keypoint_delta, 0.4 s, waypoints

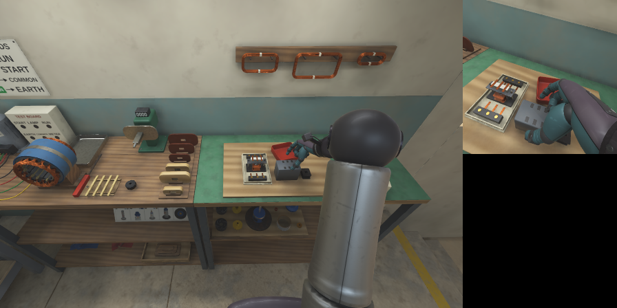R 244 610 605, -44 90 -1, -1 0 100, 48, tips 15 3 124, 15 90 126, 6 43 74, -10 40 66, -21 39 59. Camera 730, 0 69 72, 100 0 0

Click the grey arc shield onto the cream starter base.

R501541509502500501499500492t500500500i500500500m500500500r500500500l500500500
